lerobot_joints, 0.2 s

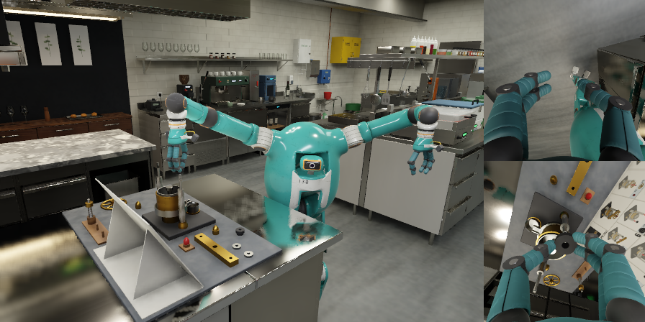R joints 126 90 -110 51 108 -107 9, 409 -610 285, 0 -1 -100, 90 -43 1, 24, tips 0 -21 145, 12 20 146, -12 21 147. L joints 128 99 -104 109 -65 96 -42, 364 385 217, -1 0 -100, 27 -96 0, 40, tips 0 29 145, 12 -28 146, -12 -28 146. Torso joints 486. Base. Camera 1555 -508 658, -95 11 -30, 11 99 0
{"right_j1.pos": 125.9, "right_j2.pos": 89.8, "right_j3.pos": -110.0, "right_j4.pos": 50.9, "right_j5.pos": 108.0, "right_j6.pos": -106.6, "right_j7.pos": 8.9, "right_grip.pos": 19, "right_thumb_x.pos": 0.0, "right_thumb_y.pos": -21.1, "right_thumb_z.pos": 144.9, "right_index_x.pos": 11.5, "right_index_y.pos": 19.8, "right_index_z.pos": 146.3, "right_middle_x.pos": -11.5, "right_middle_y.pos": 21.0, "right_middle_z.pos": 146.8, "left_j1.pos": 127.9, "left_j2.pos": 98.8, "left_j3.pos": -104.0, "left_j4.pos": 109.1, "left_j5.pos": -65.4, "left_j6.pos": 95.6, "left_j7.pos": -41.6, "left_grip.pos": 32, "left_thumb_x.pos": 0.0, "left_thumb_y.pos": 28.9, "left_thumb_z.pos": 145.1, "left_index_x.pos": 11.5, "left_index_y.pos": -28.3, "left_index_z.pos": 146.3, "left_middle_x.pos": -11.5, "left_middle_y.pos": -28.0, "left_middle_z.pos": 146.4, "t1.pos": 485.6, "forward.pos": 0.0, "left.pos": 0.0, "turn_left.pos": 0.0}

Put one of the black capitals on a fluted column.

{"right_j1.pos": 125.5, "right_j2.pos": 90.3, "right_j3.pos": -109.9, "right_j4.pos": 52.0, "right_j5.pos": 108.1, "right_j6.pos": -106.0, "right_j7.pos": 9.4, "right_grip.pos": 7, "right_thumb_x.pos": 0.0, "right_thumb_y.pos": -3.1, "right_thumb_z.pos": 138.0, "right_index_x.pos": 11.5, "right_index_y.pos": 5.8, "right_index_z.pos": 141.3, "right_middle_x.pos": -11.5, "right_middle_y.pos": 3.8, "right_middle_z.pos": 140.8, "left_j1.pos": 127.8, "left_j2.pos": 98.8, "left_j3.pos": -104.0, "left_j4.pos": 109.1, "left_j5.pos": -65.4, "left_j6.pos": 95.6, "left_j7.pos": -41.6, "left_grip.pos": 32, "left_thumb_x.pos": 0.0, "left_thumb_y.pos": 29.0, "left_thumb_z.pos": 145.1, "left_index_x.pos": 11.5, "left_index_y.pos": -28.4, "left_index_z.pos": 146.3, "left_middle_x.pos": -11.5, "left_middle_y.pos": -28.1, "left_middle_z.pos": 146.4, "t1.pos": 485.6, "forward.pos": -0.2, "left.pos": 0.0, "turn_left.pos": 0.0}
